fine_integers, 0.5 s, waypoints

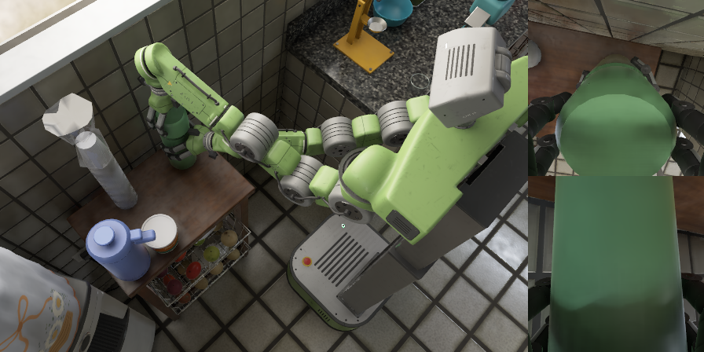R 667 350 972, 81 39 -44, -44 90 0, 83, tips 18 -50 146, 18 49 146, -18 43 146, -18 -41 146. L 649 342 1099, 0 0 -100, 16 -99 0, 80, tips 19 48 146, 18 -48 146, -18 -49 147, -18 48 146. Camera -22 650 2163, 29 -32 -90, -69 -72 3
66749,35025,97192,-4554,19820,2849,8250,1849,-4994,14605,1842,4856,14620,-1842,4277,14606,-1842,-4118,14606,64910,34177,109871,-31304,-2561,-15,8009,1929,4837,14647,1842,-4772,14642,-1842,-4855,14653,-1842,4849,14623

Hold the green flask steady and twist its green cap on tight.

66774,35034,97146,-4556,19834,2854,6732,1842,-1594,14041,1842,-87,13334,-1842,-132,13292,-1842,44,13433,65109,34263,108719,-31362,-1680,-32,6553,1729,1638,14147,2142,-71,13443,-1542,-154,13553,-1542,-49,13423
